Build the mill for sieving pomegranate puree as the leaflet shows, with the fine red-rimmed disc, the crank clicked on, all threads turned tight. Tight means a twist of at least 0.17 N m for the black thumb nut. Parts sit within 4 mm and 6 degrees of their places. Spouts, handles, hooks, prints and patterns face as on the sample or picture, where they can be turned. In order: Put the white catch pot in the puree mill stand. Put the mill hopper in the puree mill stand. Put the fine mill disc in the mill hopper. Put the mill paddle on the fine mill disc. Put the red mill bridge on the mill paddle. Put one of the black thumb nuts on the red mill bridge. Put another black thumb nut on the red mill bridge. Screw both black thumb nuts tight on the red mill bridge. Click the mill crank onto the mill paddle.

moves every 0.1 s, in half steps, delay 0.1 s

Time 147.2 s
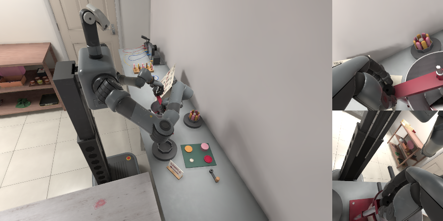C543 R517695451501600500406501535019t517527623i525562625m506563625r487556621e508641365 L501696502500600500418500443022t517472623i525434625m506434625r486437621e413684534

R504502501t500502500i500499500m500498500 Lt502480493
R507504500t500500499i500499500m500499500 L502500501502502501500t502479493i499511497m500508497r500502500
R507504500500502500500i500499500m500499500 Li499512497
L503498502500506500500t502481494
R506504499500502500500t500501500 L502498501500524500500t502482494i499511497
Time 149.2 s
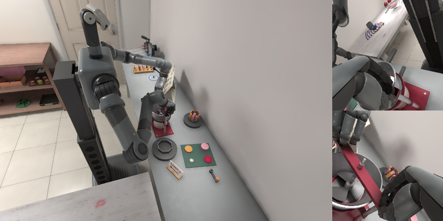C543 R518695452500600500581500559020t517526623i525562625m506564625r487556621e481657347 L502695502500600500537500593019t517470623i525435624m506434625r486439621e433654561

R498506496498606499500m500496498 L503500500502584501500t501496499i500502499m500502499e572460482
R497504498500600500500t499500499i500496498m500498498r500502500 L502500501502558501500t500501500i500499500m500499500e552450494
R496504499499570502500t499494500i500505499m500506499r499509500 Li500499500m500499500r500498500
R496504499497536500500t499494500i501508499m500507499 L499500502500500500500t500502500i500499500m500499500r500497500
R496498512501516498500t500494500i501509499m500508499r499513500e447548557 L497500500500486500500t500503500i500498500m500498500r500497500
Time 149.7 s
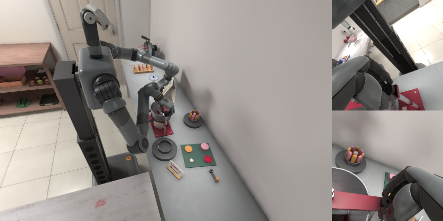C543 R518695451500600501598500482025t516523623i525564624m506566624r486561621e480677371 L502695502499600500581501559022t517471623i525432624m506432625r486438621e449645557

R498494513504512498500t500499500m500504500e367582600 L498500499500482500500t500506500i500496500m500496500r499494500
R498502496497518500500t501502500i500503500m500502501e355568606 L497500500500484500500i501495500r499492500
R497506488494520501500i500501501 L498500503501484498500t500504500
R499502494497508500500e477506520 L500500500501472498500i500500501
R502502497500482500500e484502491 L501502496500440500500i500501500
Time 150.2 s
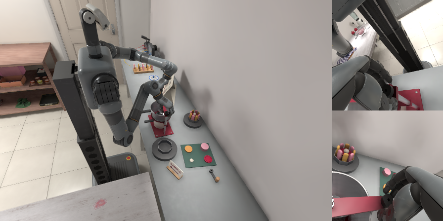C543 R517695452500600500595500467034t517522623i526572624m506572624r485572621e457690390 L502695503500600500570500571033t516477623i526427624m506428625r485429621e447645559

R502502497500452500500 L500502497500410500500i500501500m500501500r500499500
R498500499500422500500 L496500499498396499500e411494541
R496498499500404500500 L496500499500394497500
R497498498501396498500 L498500499500396497500
R500500497501394498500 L500500497498396499500
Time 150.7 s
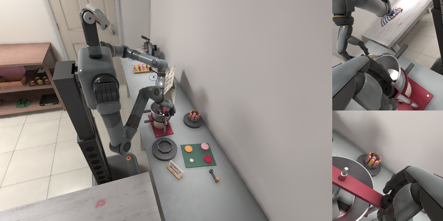C543 R517695451500600499595501530033t517522623i526572625m506572624r485572621e456688376 L501695502499600501490499600032t516477623i526429625m506429625r485428621e428645567

R502500497502396501500 L501500496498394499500
R502498497502396501500 L501500496500394497500e434526495
R501498498502394501500 L500500497500396497500
R497498500502394501500e570452470 L500498497500396497500
R492498501500394503500i499493499 L500498497501394496500
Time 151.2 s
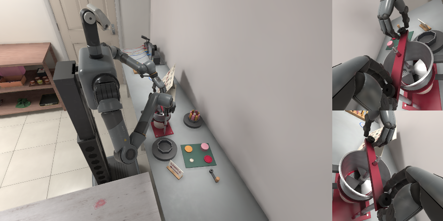C543 R520696450501600499528501596037t517522623i526578625m506572624r485572621e467675356 L502696502498600500412498547032t516477623i526429625m506429625r485428621e410649568

R480498503500392503500i499490499 L496498499502394497500
R470498500499390504500i499488498e576470532 L490494497502394497500
R459498494498386506500i499487498e579466542 L485494494502394497500
R451500485495382506500i499488498e578464549 L484494491502394497500t502497501
R487496485500394500500i500498500 L492494487502404497500t502500500i500503500m500504499r500504500e558568398
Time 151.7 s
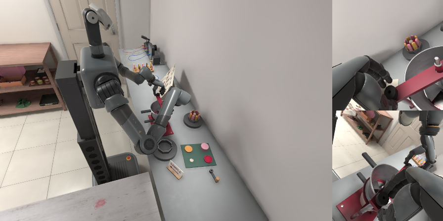C543 R519696452501600500435501576031t517522623i525568624m506572624r485572621e488665361 L502696503499600499413499451034t516479623i526429625m506429625r485428621e414672551

R507500498499410502500i500503501e564462551 L509498492501432498500i500504500m500506500r500505500e524574370
R514504508499424502500i500505501e564444538 L513504502502454501500t500502500i500501500r500505500e484576335
R507502508499432502500t500502500i500499500m500497500r500496500e559434532 L504504505500466503500t500490498i500503499m500501499r500504500e479552352
R496496502498440499500t500504500i500498500m500496500r500495500e549438532 L492500501502480501500t502475494i499510497m500504498r500503500e489520419
R494496498498452499500t500505500i500500501m500496500r500495500e537450528 Lt504463487i499519494m500508496
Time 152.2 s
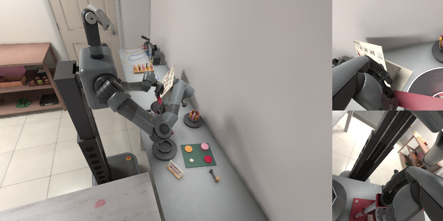C543 R519696451500600500400500510030t517523623i526570625m506570624r485570621e506652372 L503696502500600499449499414026t517475623i525432624m506433624r486434621e418689516

R498498499500472500500i500502500m500496500r500495500 Lt504464485i499518494m500509497
Rt500504500i500502500m500496500 Lt503466485i498519493m500512496r500502500
Rt500503499i500495499m500499500r500496500 L499498504r500503500
Rt501517495i499486497m500496498
R499500502500506500500e502494497 L496498505502506501500t504472488i499514495m500510496r500502500
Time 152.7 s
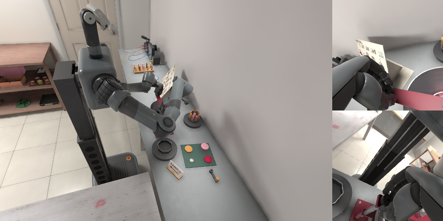C543 R519696451500600500400500492022t517529623i525567624m506567625r486563621e510646376 L502696501500600500450500414017t516469623i525437623m506434624r486438621e417690513

R500500503500526500500t502517495m500495498e499488482 L496500505502524501500t504476491i499511497m500509497
R498498503500548500500t502519494i499489497m500494498 L496500505499548502500t503480493i499509497m500508497
R498498503500576500500t503521492i499486496m500492497 L496500505499576502500t502483495i499509498m500507498
R498500503500596500500t503520492i499487496 L498500503502598501500t502485495i499508498
R498500503500604500500t503524491i499485495m500490497r500498500 L498500503502606501500t501486495i500506498m500506498e449466594
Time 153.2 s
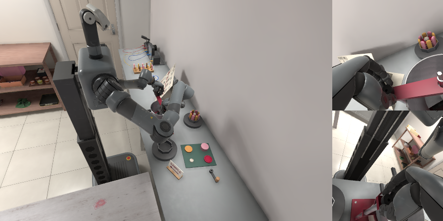C543 R518696450500600500407500536018t517531622i525565624m506567624r486562621e508645368 L502696501499600500418499443018t517470623i525437624m506434624r486439621e411689521

R499498504500604500500t503525491i499484495 L499500504500606500500t501487496i500505498m500505498
R500500503501604498500t504527490i499483495m500489497r500498500 L499500504500606500500
R503500502501604498500t503525490i499485495m500490497 L501498506500606500500t502482495i499508498m500506498
R503502502500602500500t503521492i499486495m500491497 L502500504499604502500t502479493i499510497m500507497
R503502502500602500500t502515495i499489497m500494498 L504500505500602503500t502477492i499512497m500508497e533448563
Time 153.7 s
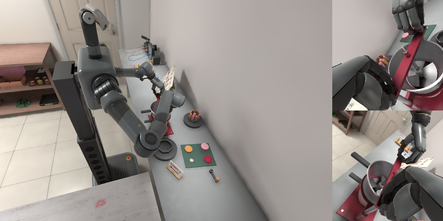C543 R517696450500600499478501598018t517532623i525565625m506567625r486560621e494641347 L501696502500600500407499538018t518470623i525436624m506434624r486439621e403677545

R503502502503602500500t502512497i499492498 L504500505502604501500m500510497r500501500
R503502502501602498500t502511497 L504500505500604500500
R503502502500604500500t502510497i499493498 L505500504499606502500t502479493m500509497e579466522
R504502501500606500500t502509497i500494498m500495498 L506500505500606503500t502481494i499510497m500508497
R504502501498606499500 L506500505500606503500t501484495i499508498m500507498
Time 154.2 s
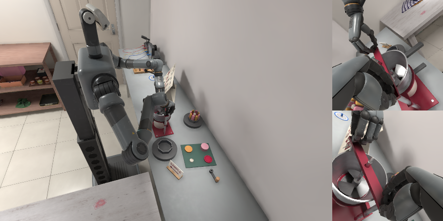C543 R517695451500600500568500573019t517530623i525565625m506566625r486560621e482653344 L501695502500600500479499598017t517470623i525437624m506435624r486440621e417665557

R504502501498606499500t501513496i499492497m500494498 L506500502499608502500t501487496i500506498m500506498
R504502501498606499500t501518495i499489497m500493498 L506500499500608500500t501489497e598452494
R504500498498598499500t501515496i499491498m500494499 L506500499502600501500t500492498i500504499m500504499e595426504
R502500497498568499500t501505499i500497500m500498500 L504500501502570501500t500497499i500501500m500501500e568432506
R502498501501536498500t501499500i500501500m500501500r500501500e474538558 L504500501502538501500t499500500i500499500m500499500r500499500
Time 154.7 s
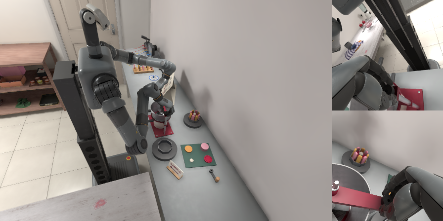C543 R517695452500600500599500487019t517530623i525565625m506566625r486560621e479677369 L502695502500600500567500574019t518470623i525436624m506434625r486440621e442653557

R502498507503520500500t501499500i500502500m500502500r500502500e402568584 L503500500500524500500t500501500i500499500m500499500r500498500
R501500498500518500500t501499500i500503500m500502500r500503500e370570599 L501500498500520500500t500502500i500499500m500499500r500497500
R499502494497520500500t501498500i500504500m500503500r500503500e412536574 L500500500500520500500t499502500i500498500m500498500r500497500
R500504497497500500500t500497500i500504500m500503500r500504500e455512529 L502500501500502500500t499506500i500495500m500495500r499493500
R501502498498470499500e470504490 L502500497500472500500t499506500r499491500
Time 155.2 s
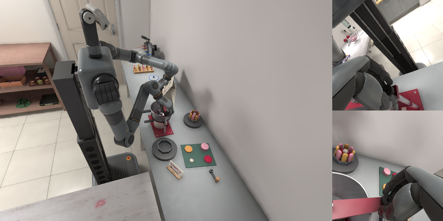C543 R517695452500600500594500467025t518527623i525568625m506569625r486563621e459690389 L502695502500600500581500559024t518473623i525433624m506431625r486436621e448648556

R501502496500438500500t499497500i500502500r499506500 L499500494500440500500
R498500496500412500500r499507500 L497500498500414500500t499502500m500500499e433504535
R497498498500400500500t499498500 L494500501498400499500m500501500
R497498500500396500500t500498500 L496500502500396497500
R500498500501394498500 L498500499500394497500
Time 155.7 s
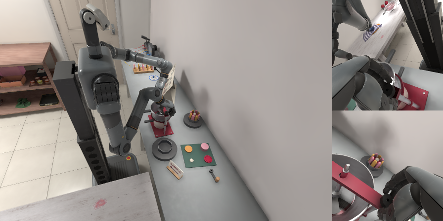C543 R518696451500600499593501536031t517524623i526571625m506571625r485572621e456687374 L502695502499600501523499597033t517478623i526429624m506429624r485428621e435650563

R501500498503394500500 L500500497498394499500
R500498497502394501500m500501500 L500500497498396499500
R500496497502394501500 L500500497500396497500
R497498500502394501500e574452478 L500498497500396497500e439536484
R488498503500392503500i499492499 L495498496500396497500
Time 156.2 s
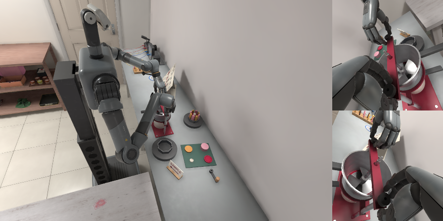C543 R520696450502600499521501598036t517522623i526579626m506572625r485572621e469674356 L502696502498600501431498572033t517478623i526429624m506429625r485428621e412650567

R476498502499390504500i499490499e580466520 L491498498500394497500
R464498498499388504500i499488498e579468535 L487496498501394496500i500498501
R454498491498386506500i499488498e579464542 L483494492502396497500
R456498479496384505500i499491498 L481492485502394497500
R485498483500388500500i500499500e578458559 L489494484504394498500i500501500
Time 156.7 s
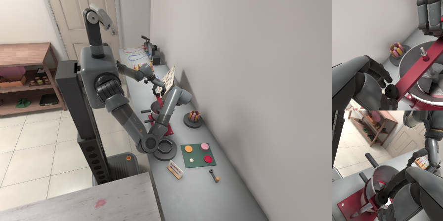C543 R519696452501600500430501571031t517522623i525567624m506571625r485572621e490664362 L502696503499600499402498481034t516479623i526428625m506429625r485428621e408669554

R506500499499392502500t500499501i500501501m500499500r500499500e585428554 L505502496503396500500i500502500m500501500r500501500
R516502509496414502500t500504500i500499501m500495500r500495500e575420544 L512506507502414501500t500495500m500501499r500505500
R511500508497446500500t500505500e546444529 L509502504500444500500e521544403
R496498502500464500500t500506500i500501500m500495500r500495500e527466520 L497498500501464498500r500505500e485554364
R492496497501472498500t500505500m500500499r500496500e520472517 L488496496503472500500t501496499i500504499m500501500r500504500e480540377
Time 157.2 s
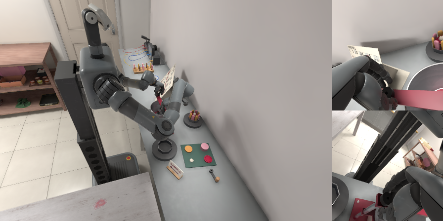C543 R519696452500600500400500502026t517526624i526569625m506567625r486568621e508649374 L503696502500600499441499419031t516477624i526430625m506429624r486432621e420685530

R498498496500484500500t500504499i500495499m500499499r500494500e512484511 L494498495503484502500t502484496i499511497m500505499e494514438
Rt501517495i499488497m500495498 Lt503471489i498519494m500510497
R505502504t504530488i499482494m500491497r500496500 Lt504466485i498523492m500511496r500501500
Rt504532486i498480493m500489496 Lm500508497
R499500502500506497500t504529487i498481493 L500502503500506500500t506466485i498520493m500509498r500502500
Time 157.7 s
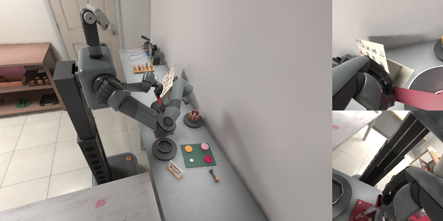C543 R519696451500600500400500492018t517531622i525565624m506566624r486561621e511645376 L501696501499600500450500414017t515468622i525435624m506434623r486436621e417690513

R499500502500526500500t504528488e498488479 L500502503500524500500i498521493
R499498502500550500500t504526490i499483495m500490497 L500502503500548500500t507468485i498520493
R499498502500576500500t504523491i499485495 L502502504500576500500t507472488i499518494m500509497
R499500502500594500500t503519493i499487496m500492497 L502502504500598500500t507476491i499515495m500507498
R499500502500602500500t503516495i499490497m500494498 L500502503500606500500t507480493i499512496m500505498e448462596
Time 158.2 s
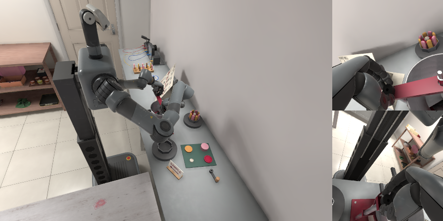C543 R518696450500600500407500536018t516531623i525565624m506566624r486560621e508644368 L501696501499600500418500443017t515468622i525435624m506434624r486438621e412689522

R502500501500604500500t502513497i499492498m500495499 L503502502499606502500t506483495i499510497m500504499
R502500501501606498500t502511497i499493498 L504502501500608503500t504486496i499509498m500503499
R503502500501604498500t502511497m500496499 L503502500500608500500t503486496
R503502500502602501500t502510497i499493498 L503502500500604500500m500502499
R503502500502600501500 L501502498499602502500t502483494i499510497e528446562
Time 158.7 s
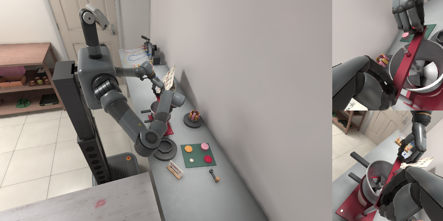C543 R518696451501600499479501598019t517530623i525565624m506565624r486560621e494640347 L501695502499600501407499538019t518469623i525434625m506434624r486438621e403677545

R500502500500600500500t501511497i499492498m500495498e450540477 L501502498499602502500
R500502500500604500500t501514496i499491497 L500502500499606502500t503479493i499514496m500506499r500503500
R500502500501606498500t501515495i499490497 L502502501499606502500t503476492i499515496e579466522
R501502498501606498500m500494498 L502502501500606503500t504475491i499516495m500507498r500502500
R503502500500606500500t502516495 L501502498500606503500t503477492i499515495m500506498
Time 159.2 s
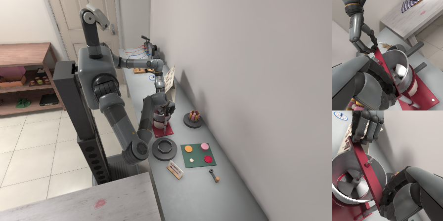C543 R517695451500600500569500573018t516530623i525565624m506566624r486560621e481653344 L502695502500600500480500598018t517469623i525435625m506434624r486440621e417665558

R503502500497606500500i499489497m500493498 L501504498500606503500t503481493i499514496m500505498
R503502500497606500500 L501502498500606503500t503483495i499512497e592464487
R503500500498600499500t501512497i499492498m500495499 L501502498500600503500t502488497i499508498m500503499e590436498
R501500498498568499500t500504499i500498499m500499499 L500502500502568501500t501496499i500503499m500501500e562440504
R500500503501534498500t500500499i500501500m500501500r500501500e478536556 L499502502502536501500t499500500i500499500m500499500
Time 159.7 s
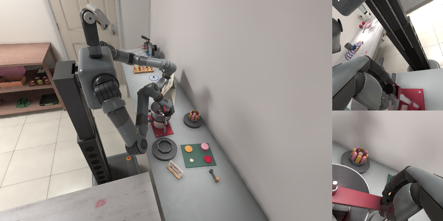C543 R518695451500600500599500486019t516529623i525564624m506565624r486560621e479677369 L502695502500600499568501574019t517469623i525434625m506434624r486440621e442654556

R500496507503518500500t500500499i500502500m500502500r500502500e407566580 L499502502502522501500t500501500m500499500r500498500e517486498
R500500500500518500500t500499500i500503500m500502500r500503500e368570601 L499502502502518501500t500501500i500499500m500498500r500497500
R500502497497520500500t501499500i500503500m500503500r500503500e408538578 L499502502500518500500t500502500i500498500m500497500r500496500
R498502499497502500500t501496500i500505500m500504500r499506500 L499502502500502500500t500506500i500495500m500494500r499493500
R501502498498474499500t501496500i500505500r499509500 L501502498501474498500t500507500m500496500r499491500
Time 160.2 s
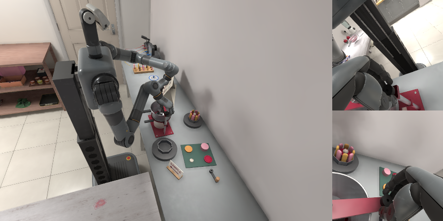C543 R517695452500600500594500467025t516527623i525568624m506568624r486564621e459690389 L502695502499600500581501559025t517472623i525432625m506431624r486437621e449649555

R501502496500442500500i500503500 L501500496501442498500t500505500m500499500
R498500496500414500500t500498501m500501500 L498498496500414500500
R497498498500400500500i500499500r500501500 L494498501498400499500
R496498499500394500500 L496500502500396497500
R497498500500394500500 L497500500500394497500
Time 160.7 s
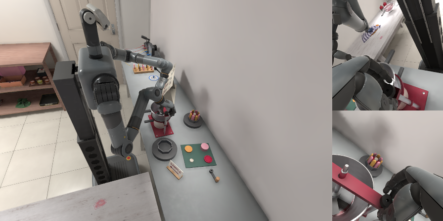C543 R518696451500600499594501535033t517522624i526572624m506571624r485572621e459686372 L502695502499600501525499597033t517478623i526428625m506429624r485429621e435651562

R501498498503394500500 L500500497498394499500
R502498497503394500500 L500500497498396499500
R501498498502396501500 L500500497500396497500
R497498500500394503500e573446477 L500500497500394497500i500501499
R488498503500392503500i499493499 L497498498500394497500e454558465
